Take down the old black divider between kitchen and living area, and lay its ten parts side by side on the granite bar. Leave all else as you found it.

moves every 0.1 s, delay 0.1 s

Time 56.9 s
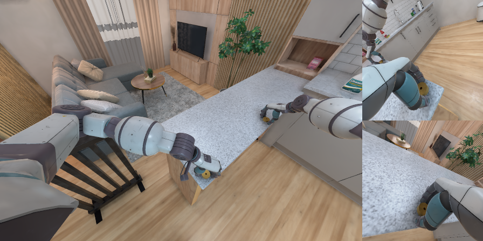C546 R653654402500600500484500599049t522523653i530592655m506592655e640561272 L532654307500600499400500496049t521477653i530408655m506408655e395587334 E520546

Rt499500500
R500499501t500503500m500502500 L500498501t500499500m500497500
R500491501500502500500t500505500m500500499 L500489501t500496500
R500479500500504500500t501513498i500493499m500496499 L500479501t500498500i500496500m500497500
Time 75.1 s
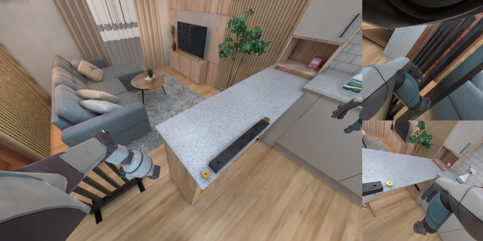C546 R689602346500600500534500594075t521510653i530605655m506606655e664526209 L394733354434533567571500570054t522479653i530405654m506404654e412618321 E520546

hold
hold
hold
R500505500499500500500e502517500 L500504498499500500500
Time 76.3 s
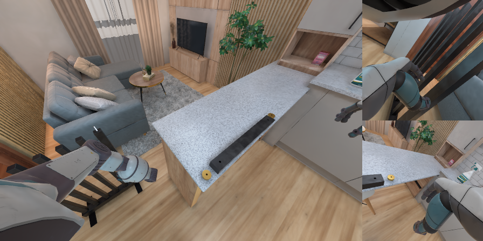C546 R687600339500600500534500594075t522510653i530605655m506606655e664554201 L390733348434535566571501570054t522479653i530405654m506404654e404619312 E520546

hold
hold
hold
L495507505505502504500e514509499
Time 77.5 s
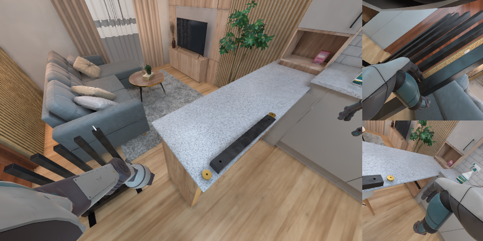C546 R687599339500600500534500594075t522510653i530605655m506606655e663556201 L382737359441499581581500559048t522476653i530407654m506407654e426637300 E520546

Lt500489500i500511500m500511500
Lt499494500i500498500m500499500
Lt501488497i500506499m500502499
Lt502473491i500515495m500507496
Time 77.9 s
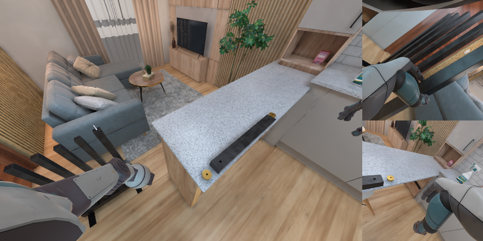C546 R687599339500600500534500594075t522510653i530605655m506606655e663556201 L382737359441500580580500559037t522470654i530412655m506412655e426637300 E520546

Lt504464486i500526492m501515495
hold
Lt503464487i499526492m501516495
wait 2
L500490501
L500478501
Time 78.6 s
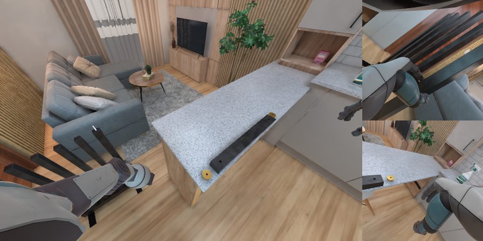C546 R687599339500600500534500594075t522510653i530605655m506606655e663556201 L382737359441500580580500559034t522467653i529414654m506413654e426637300 E520546

L498468502
L499464502500500500500
L502457511497500499500
L505452520493500498500
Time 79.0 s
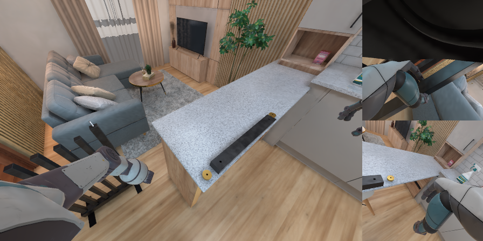C546 R687599339500600500534500594075t522510653i530605655m506606655e664556201 L382726359441501581581500559034t521467653i529414654m506413654e414626310 E520546

L509447524487501496500
L511443522482503494500
L514437519479504492500
L517433515477506491500
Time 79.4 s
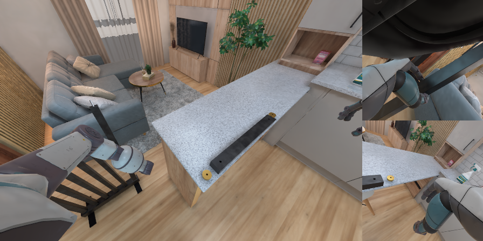C546 R687599339500600500534500594075t522510653i530605655m506606655e663556201 L386707367443519580582505557034t521467653i529414654m506413654e397603323 E520546

L521432512477508491500t506463486m500515495
L524432508479511492500
L528435505481513493500e466443496
L531437504484515495500e472449494
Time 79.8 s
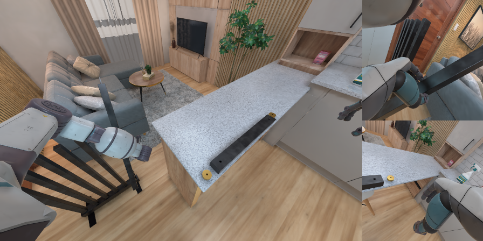C546 R687599339500600500534500594075t522510653i530605655m506606655e664556201 L395681372457552574589511545034t521467653i529414654m505413654e378574326 E520546

L535440503486517496500
L538443501487518498500
L542446500488519500500
L545449500489520501500
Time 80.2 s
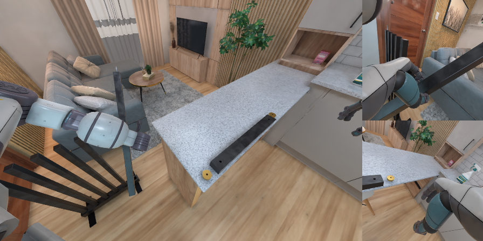C546 R687599339500600500534500594075t522510653i530605655m506606655e664556201 L410658373477571567597512520033t522468653i529414654m505414654e368555323 E520546

L548453499490521502500e501476503
L550457499491521503500e509477509
L554460499492520504500e516479515
L556463499492518504500e523482519
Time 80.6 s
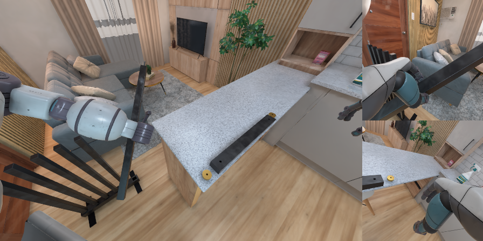C546 R687599339500600500534500594075t522510653i530605655m506606655e664556201 L430639372494580559598516489033t522468653i529414654m505414654e367545324 E520546

L558467500492517504500e528482522
L559470500492516504500e534482524
L561473500492515505500e540484526
L562475500491514505500e544482526
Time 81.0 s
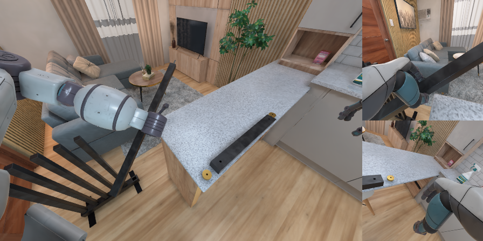C546 R687599339500600500534500594075t522510653i530605655m506606655e664556201 L458624371502588548590519461033t522468653i529414654m505414654e383536336 E520546

L564479501491512504500e550482526
L565482502492511503500t503463486
L566484502492510503500
L565487502492509503500e560479519
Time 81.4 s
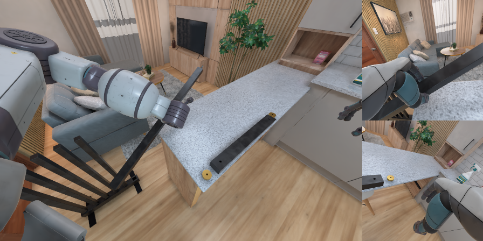C546 R687599339500600500534500594075t522510653i530605655m506606655e663556201 L481618371504593538582519446033t522468653i529414654m505414654e399531344 E520546

L566490502492508503500e565474516
L566491503492508502500e561482512
L567494503492507502500e559492509
L565498503492506502500
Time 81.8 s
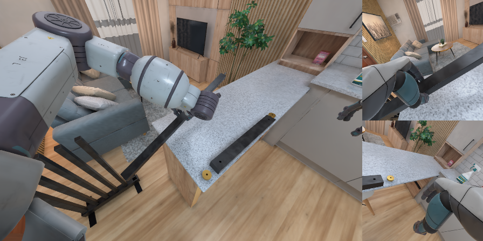C546 R687599339500600500534500594075t522510653i530605655m506606655e663556201 L509614372503596526574516434033t522468653i529414654m505414654e425523351 E520546

L567495506494505500500
L565504503493505501500
L566504504494505501500
L566505505494504500500
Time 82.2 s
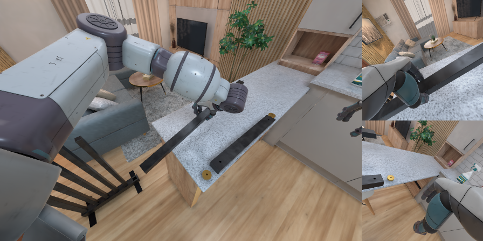C546 R687600340500600500534500594075t522510653i530605655m506606655e664557201 L537615373501599515568510428033t522468653i529414654m505414654e449525353 E520546

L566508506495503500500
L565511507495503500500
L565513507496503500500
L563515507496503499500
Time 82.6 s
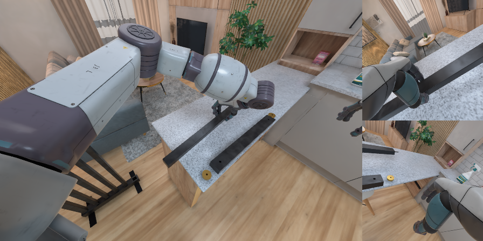C546 R687600340500600500534500594075t522510653i530605655m506606655e663557201 L564619375500600506565504424033t522468653i529414654m505414654e474531350 E520546

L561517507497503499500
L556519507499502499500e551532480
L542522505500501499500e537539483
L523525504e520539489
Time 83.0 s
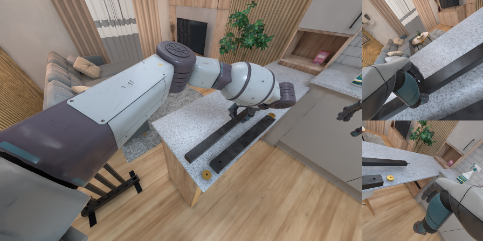C546 R687599339500600500534500594075t522510653i530605655m506606655e663557201 L592627377499600499562500421033t522468653i529414654m505414654e502545340 E520546

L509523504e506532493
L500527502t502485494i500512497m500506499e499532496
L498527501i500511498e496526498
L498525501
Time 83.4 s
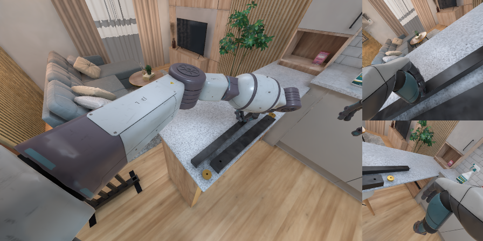C546 R687598340500600500534500594075t522510653i530605655m506606655e664557202 L598631380501600501562501421000t522444646i529432648m506429649e505554339 E520546

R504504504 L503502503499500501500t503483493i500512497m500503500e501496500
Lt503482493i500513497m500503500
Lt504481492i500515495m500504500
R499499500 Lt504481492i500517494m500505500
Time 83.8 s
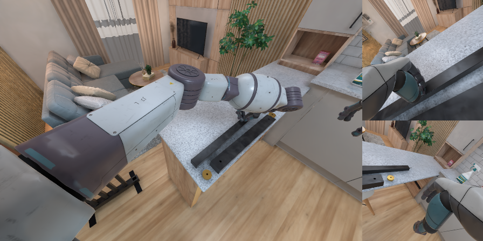C546 R687599339500600500534500594075t522510653i530605655m506606655e663556201 L598630379501600502562501421000t522443647i529431651m506432650e504552338 E520546

L497505500t504479491i500517494
L498502500t500517506i500493503m500491504
L499492501t499517505i500493503e495504501
L491482500t499518504i500491502m500490503e486502507
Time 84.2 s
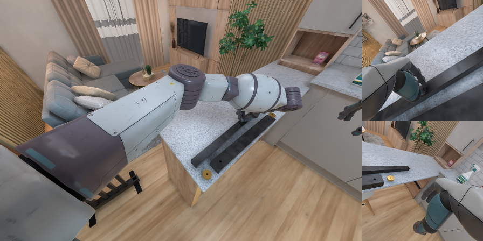C546 R687599339500600500534500594075t522510653i530605655m506606655e664556201 L598629379500600501562501421000t522447650i531430653m506431652e504553338 E520546

L475476498501500499500t499513501i500491501m500492501e469495516
L457476495502500498500t500511501i499491501m500492501
L443479494502499497500t500511500i499490500m500490500e440477526
L435484493502499497500t500511501i499490500m500489501e435474524
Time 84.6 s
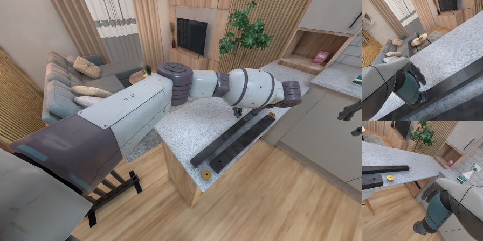C546 R687599340500600500534500594075t522510653i530605655m506606655e663556201 L589621378502600503562501421023t521464652i531420655m506421654e492551344 E520546

L433486493502499498500m500492500e435465519
L433489493502499498500e438453513
L432492493502499497500e436461509
L430494492502498497500e431480506
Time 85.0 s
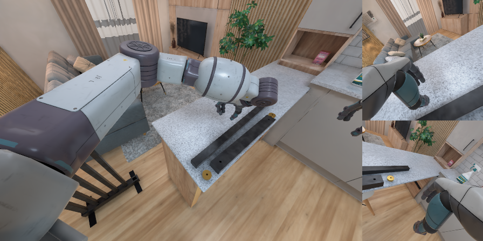C546 R687600340500600500534500594075t522510653i530605655m506606655e663557201 L563615375507599508562502422043t521474653i530410655m506410655e466537352 E520546

L429497492501497496500e428493502
L430498494502497496500
L431501495502497496500
L432505493502496496500
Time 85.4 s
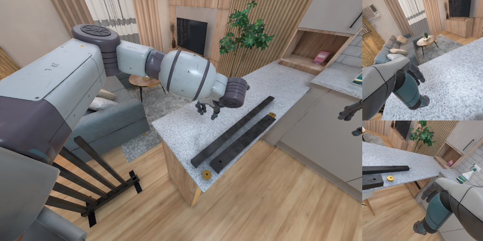C546 R687599339500600500534500594075t522510653i530605655m506606655e664556201 L535612372513598512565501424044t521474653i530410655m506410654e437530353 E520546

L432506493503495495500
L432508494503494495500e430505480
L433510494503493495500e431507476
L435513494503492494500e434508472
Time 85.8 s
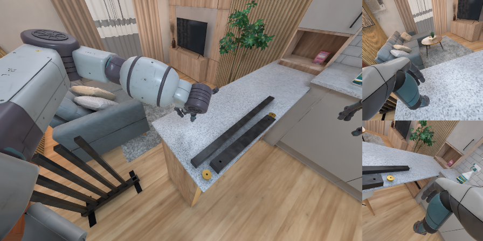C546 R687599339500600500534500594075t522510653i530605655m506606655e663556201 L504615370521596519570499429044t521474653i530410655m506410654e400533344 E520546

L435516494503491494500
L436518495503490494500e438519463
L437521495502488494500
L437524494502486494500
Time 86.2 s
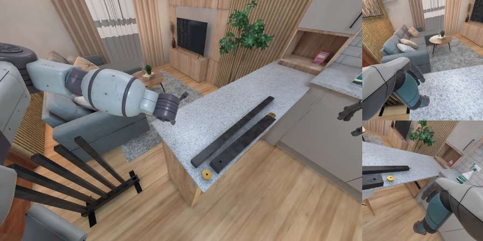C546 R687599340500600500534500594075t522510653i530605655m506606655e663556201 L477622368526593526579495438044t521474653i530410655m506410654e374540330 E520546

L439526494503484494500
L441529494503482495500
L443532494503481495500e469508468
L444534494502480496500
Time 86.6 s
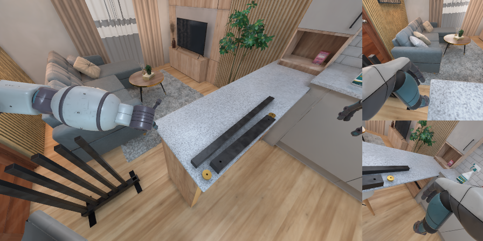C546 R687599340500600500534500594075t522510653i530605655m506606655e664557201 L452633366527589536590489458044t521474653i530410655m506410654e357545314 E520546

L446536494502478497500
L449539493502476497500
L451543493502475498500
L454545492502475500500
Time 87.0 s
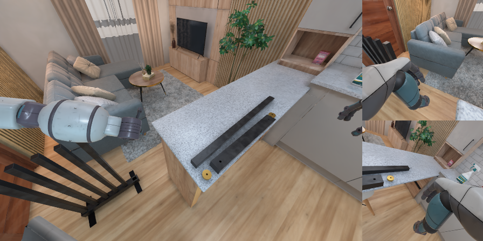C546 R687599339500600500534500594075t522510653i530605655m506606655e664556201 L432646364521587545598485484044t521474653i530410655m506410654e351548307 E520546

L456546491503475501500e506511506
L459548491503475502500
L462550490503476504500
L464553488504476506500
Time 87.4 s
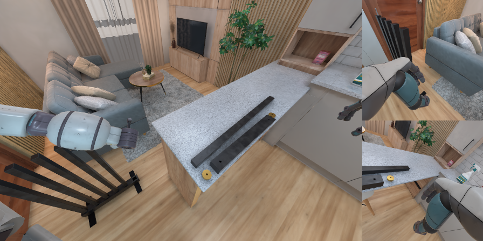C546 R687599340500600500534500594075t522510653i530605655m506606655e663556201 L410668361500584554596485523044t521474653i530410655m506410654e354556310 E520546

L467554487505477508500
L469555486506479509500e528534520
L472556484507482510500e531538519
L474557482509484512500e535545516
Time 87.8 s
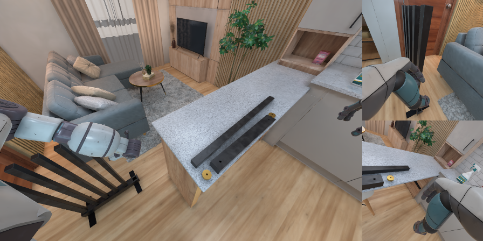C546 R687599339500600500534500594075t522510653i530605655m506606655e664556201 L395691356474578557586492551044t521474653i530410655m506410654e365570317 E520546

L476558478510486514500e538552511
L477558474512488515500e540557505
L478558470513491516500
L478554468514494516500
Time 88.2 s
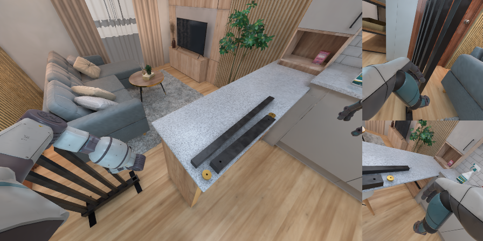C546 R687599339500600500534500594075t522510653i530605655m506606655e663556201 L385712348452563560577497564044t521474653i530410655m506410654e377587320 E520546

L478549467514496515500
L479539473512497512500
L481528485507498507500
L486516496503499503500
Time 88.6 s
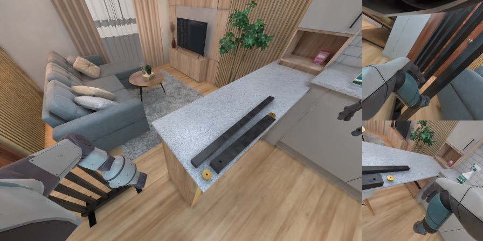C546 R687599339500600500534500594075t522510653i530605655m506606655e663556201 L373732335435536567572500569044t521474653i530410655m506410654e394614312 E520546

L493507500
hold
hold
hold
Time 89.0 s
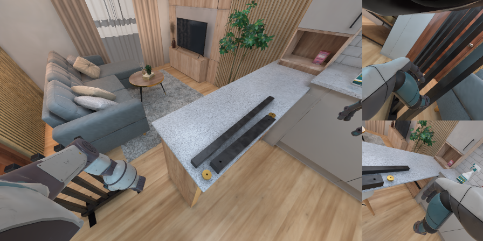C546 R687599339500600500534500594075t522510653i530605655m506606655e663556201 L371735335434534567572500570044t521474653i530410655m506410654e395616311 E520546

L495503507505503504500
L491506515510505508500
L488508518513507511500
L487507520514507512500
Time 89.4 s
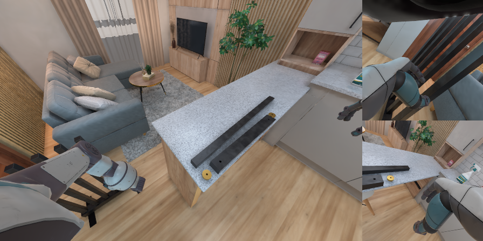C546 R687599339500600500534500594075t522510653i530605655m506606655e664556201 L368736339436523573575499566044t521474653i530410655m506410654e401622308 E520546

L487508516513507511500
L490506513510506509500t501496500i500503500m500502500
L494503507506503505500t501493500i500506500m500505500
Li500506500
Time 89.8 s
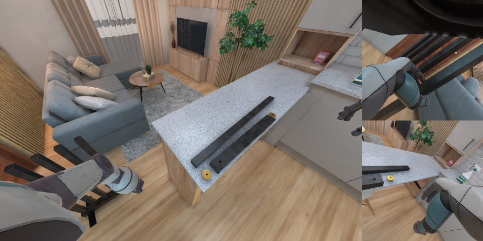C546 R687599339500600500534500594075t522510653i530605655m506606655e663556201 L363737346441501580580500559041t521473653i530411655m506411654e412634299 E520546

Lt500494500i500506500m500505500
Lt500495500i500506500m500505500
Lt500496500i500506500m500505500
Lt500501500i500502500m500505500
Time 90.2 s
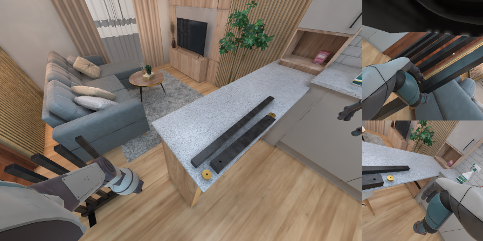C546 R687599339500600500534500594075t522510653i530605655m506606655e663556201 L363737346441501580580500559028t522466654i530418655m506417655e412634299 E520546

Lt500493498i500506498m500502499
Lt502477493i500515495m500506497
Lt504463487i500522492m501509496
Lt504460484i499525490m501512495
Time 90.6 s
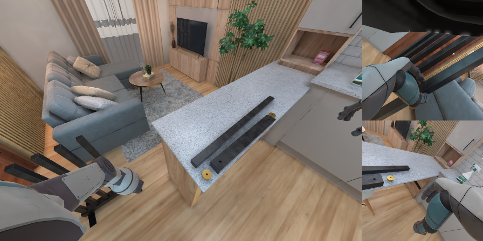C546 R687599339500600500534500594075t522510653i530605655m506606655e663556201 L363737346441501580580500559025t522465653i530421655m506419654e412634299 E520546

Li499526490
Lt504462485
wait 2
L500489500
L500478501
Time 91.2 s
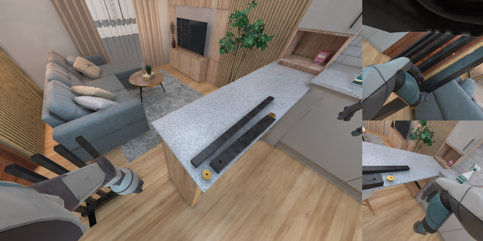C546 R687599339500600500534500594075t522510653i530605655m506606655e663556201 L363737346441501580580500559024t521464653i530420655m506419654e410632300 E520546

L499468502
L501464502
L509460511497501500500
L519457521493501498500
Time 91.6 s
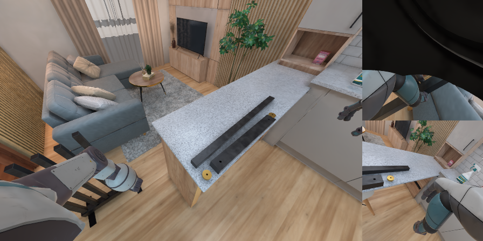C546 R687599339500600500534500594075t522510653i530605655m506606655e664556201 L364726346441502580580500559024t521464653i530421655m506419654e401622307 E520546

L528452528488500494500e478446535
L533447529482500492500e474437534
L534442528478501490500
L533441525477503488500
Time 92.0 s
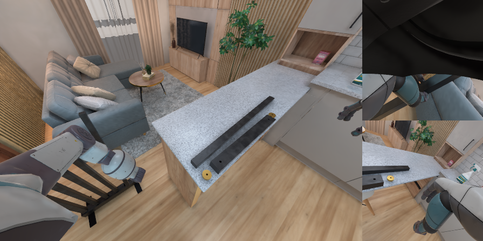C546 R687599339500600500534500594075t522510653i530605655m506606655e664556201 L375709356442520579581503558024t521464653i530421655m506419654e391601321 E520546

L533439522478505488500
L533439519479508488500
L534439516481511489500t507462485e470444497
L534440514483514491500e473450493
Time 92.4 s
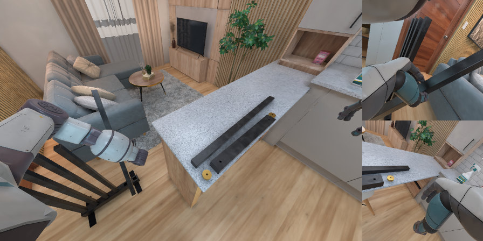C546 R687599339500600500534500594075t522510653i530605655m506606655e664556201 L391683365456558569587507549024t520464653i530421655m506419654e373567324 E520546

L537442511485517493500e477458491
L537444509488519496500e480464490
L540446508490521498500
L542449507492523501500
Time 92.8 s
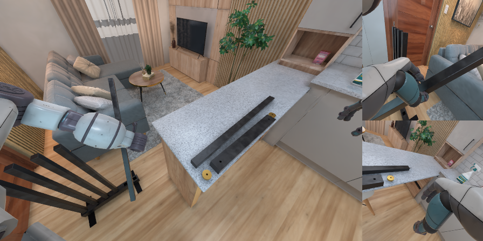C546 R687599339500600500534500594075t522510653i530605655m506606655e663556201 L407661369478575562597507525024t522464653i530421655m506419654e364552321 E520546

L545452505494525503500
L548454505495526505500e502480504
L550457505496526507500e509480510
L552460505496526508500e516481514
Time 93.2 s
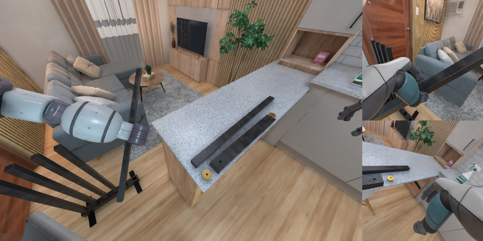C546 R687599339500600500534500594075t522510653i530605655m506606655e664556201 L427641371496581558599513489024t522464653i530421655m506419654e365543322 E520546

L555464505496524509500e523481520
L557467505496522510500e531481525
L560470506496520510500e537480528
L562473507495518509500e541481528
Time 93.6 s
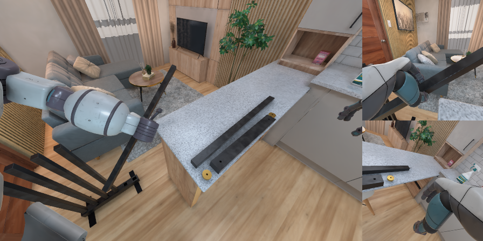C546 R687599339500600500534500594075t522510653i530605655m506606655e664556201 L448628372503584554589523459024t522464653i530421655m506419654e373537329 E520546

L563477506494516509500e548479529
L563480506493513508500
L565482507493511507500
L566485508492509506500
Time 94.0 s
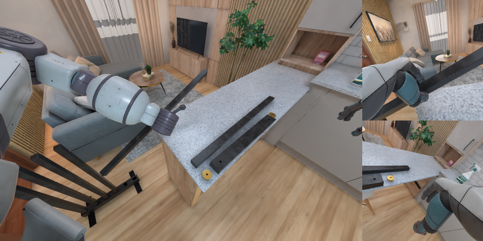C546 R687599339500600500534500594075t522510653i530605655m506606655e663556201 L477618375502590544572529437024t522464653i530421655m506419654e398527343 E520546

L566489509492507505500
L566491509492505504500e558490517
L566494509492504503500e559494514
L567496510492503502500e557497511
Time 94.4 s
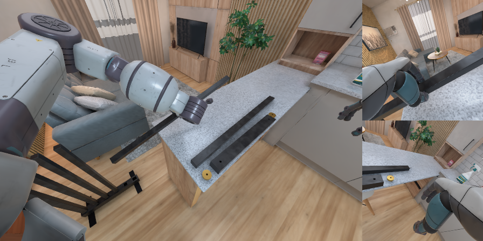C546 R687599339500600500534500594075t522510653i530605655m506606655e663556201 L501615377499594534564527428024t522464653i530421655m506419654e417524349 E520546

L567499510491502501500e556502508
L566501511491502500500e555505505
L565503512492501500500e557506502
L565506512492501499500
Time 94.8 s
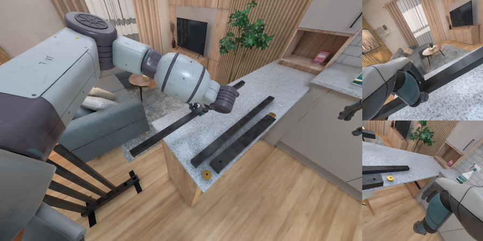C546 R687599339500600500534500594075t522510653i530605655m506606655e663556201 L529615381497598522561519423024t522464653i530421655m506420654e442525353 E520546

L566507512493501498500
L564511513493500498500
L563513514494500498500
L562515514494500498500
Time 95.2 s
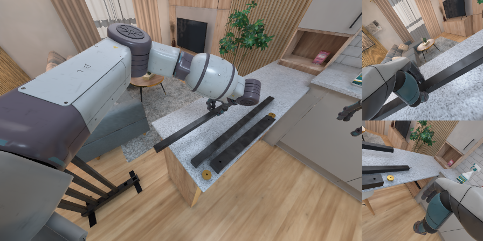C546 R687600340500600500534500594075t522510653i530605655m506606655e663557201 L556619386498599510561509421024t522464653i530421655m506419654e466531352 E520546

L559517514495500498500
L552519513496500498500
L536522509498500498500
L519523506
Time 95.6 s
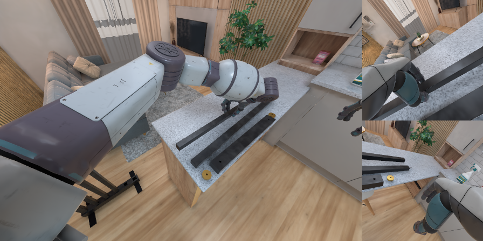C546 R687600340500600500534500594075t522510653i530605655m506606655e663556201 L583628391499600499561500421024t522464653i530421655m506420654e494543343 E520546

L505523503501500499500
L499519502
L498512501
hold
